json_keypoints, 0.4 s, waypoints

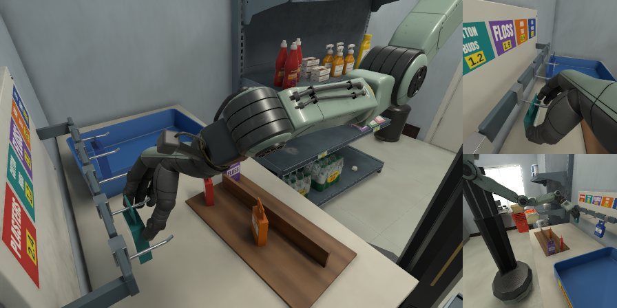R 477 711 229, 22 49 -84, 92 -40 1, 66, tips 19 14 148, 27 98 150, 5 99 150, -16 99 146. Camera 178 892 552, 45 -70 -54, -84 -54 -1
{"arm": {"points": [449.9, 652.0, 329.5, 437.3, 728.1, 228.2, 515.9, 694.3, 229.1], "thumb": [19.0, 13.9, 148.4], "index": [27.1, 98.3, 149.9], "middle": [4.7, 98.8, 150.3], "ring": [-16.1, 98.6, 145.7]}}

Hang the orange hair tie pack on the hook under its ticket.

{"arm": {"points": [367.0, 517.4, 311.0, 368.1, 596.5, 211.1, 440.3, 550.3, 212.1], "thumb": [19.1, 13.1, 148.4], "index": [27.1, 98.9, 149.9], "middle": [4.8, 99.2, 150.3], "ring": [-16.0, 98.8, 145.7]}}
